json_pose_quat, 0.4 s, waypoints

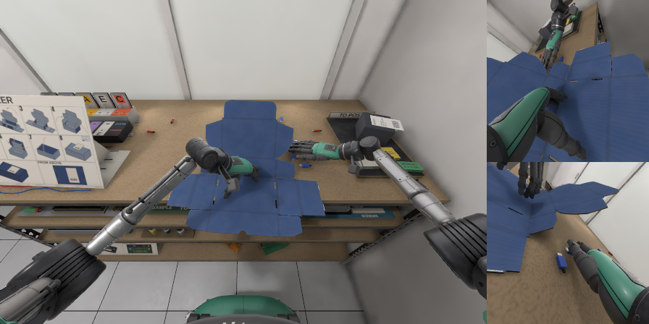R 603 -265 798, 15 24 -96, 52 81 28, 30, tips 56 104 74, 27 143 97, 5 153 102, -18 145 97, -40 123 85. L 455 6 856, -2 2 -100, -58 81 3, 96, tips 15 12 123, 21 -106 124, 4 -106 126, -12 -107 122, -28 -104 102. Base. Head 0 42. Camera 121 0 1334, 68 0 -73, 0 -100 0
{"right": {"position": [0.603, -0.265, 0.798], "rotation": [0.037, 0.280, 0.949, 0.138], "gripper": 0.030, "thumb": [0.056, 0.104, 0.074], "index": [0.027, 0.143, 0.097], "middle": [0.005, 0.153, 0.102], "ring": [-0.018, 0.145, 0.097], "little": [-0.040, 0.123, 0.085]}, "left": {"position": [0.455, 0.006, 0.856], "rotation": [0.008, 0.305, -0.952, -0.014], "gripper": 0.096, "thumb": [0.015, 0.012, 0.123], "index": [0.021, -0.106, 0.124], "middle": [0.004, -0.106, 0.126], "ring": [-0.012, -0.107, 0.122], "little": [-0.028, -0.104, 0.102]}, "base": [0.000, 0.000, 0.000], "head": [0.001, 0.733]}

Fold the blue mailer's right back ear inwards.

{"right": {"position": [0.602, -0.265, 0.797], "ring": [-0.018, 0.145, 0.098], "little": [-0.040, 0.122, 0.086]}, "left": {"position": [0.481, -0.002, 0.848], "rotation": [0.002, 0.072, -0.997, 0.012], "little": [-0.028, -0.105, 0.103]}}
